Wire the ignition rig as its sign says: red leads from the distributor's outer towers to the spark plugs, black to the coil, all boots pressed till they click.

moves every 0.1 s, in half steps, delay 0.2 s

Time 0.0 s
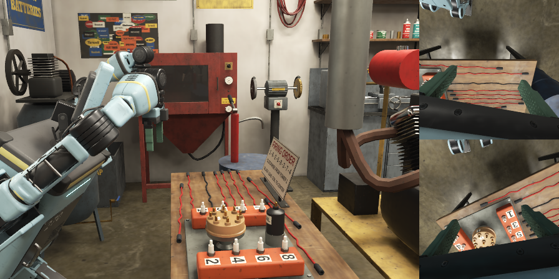C514 R455582554500600500513500599110e426557489 L432564649500600499512501599110e366546664

hold
R500494500 L500494500
R498482501e510502505 L498482501e499486503
R496466501e513494506 L496468501e497470505
R498454501499500498500e508482510 L498456501e498458501
R500446500e498470513 L499446498499500498500e501454496
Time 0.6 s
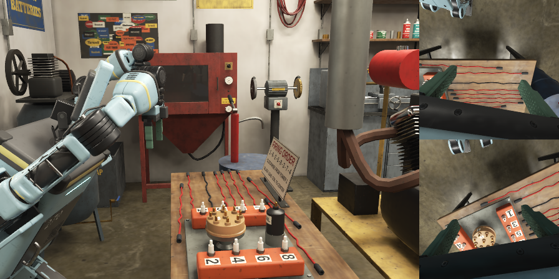C514 R455578554501600500513500599110e428556490 L431560649500600499512501599110e366543664

R500448500e493462511 L499448498e501454496
R500458500e492460503 L500458500e499458498
R500462500e494462500 L500462500e500460500
R502460499e492460503 L500460500e502460499
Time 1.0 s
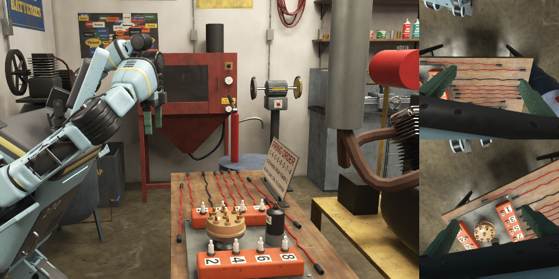C514 R455567554501600499513500599110e427548492 L431549649501600499512501599110e366533663

R502460499e492460503 L500460500e502460499
R503468501e496464501 L503466501501500502500e502460499
R503478501e499468496 L504476501e499464504
R503492501501500502500
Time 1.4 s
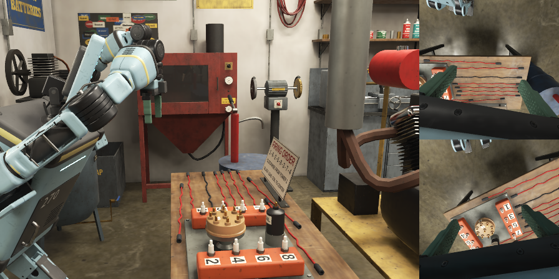C514 R455558554501600499513500599110e425540493 L431540649500600499512501599110e366524663

L502500499
hold
hold
hold
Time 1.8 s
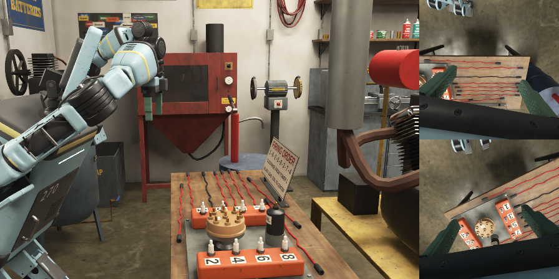C514 R455558554500600500513500599110e426538493 L432539649500600499512501599110e367522664

hold
hold
R499500504503500501500
R497500509505500503500 L500500500
R496502514509500501500
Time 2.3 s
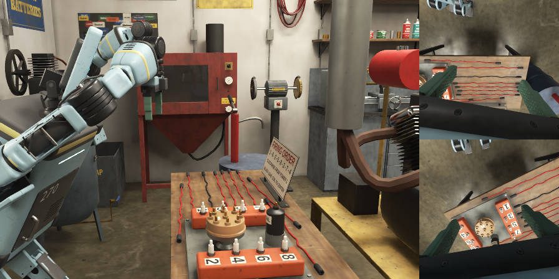C514 R455557554500600500513500599110e426538493 L432539649500600499512501599110e366522664

R494502519511498502500e498496494
R492502522512498504500e496494495
R490500527515500506500e498498494
R490502533519500506500e502500493
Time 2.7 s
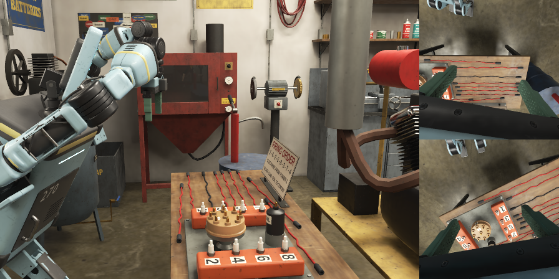C514 R454558558498600507512493599110e426538492 L432539649500600499512501599110e366522664

R487500538522500508500e502500493
R484498541524502509500e502500493
R483496544525502511500e499500492
R482492546528504514500e499500492
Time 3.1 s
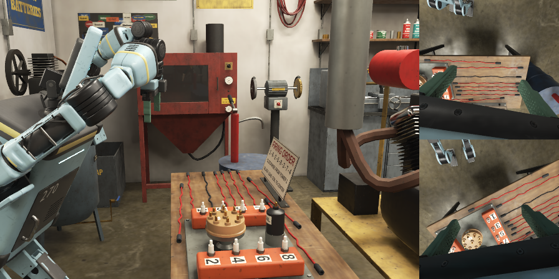C514 R452558565494598521513480597110e426538491 L432539649500600499512501599110e366522664

R479488549530504515500e501500491
R477484552531506517500e503502491
R478478554534508518500e501498489
R481472555535510522500e500502487
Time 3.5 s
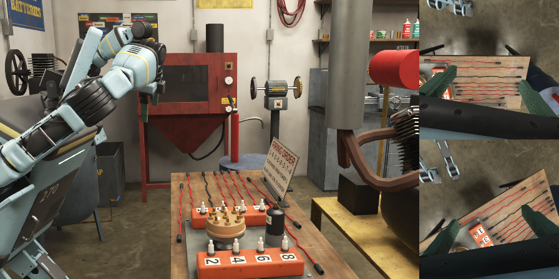C514 R448556576485590541518461590110e426538489 L432539649500600499512501599110e366522664

R482466553535512524500e502504489
R486460551536516526500e502502487
R491454549539518529500e501500485
R497448547538520532500e499500485
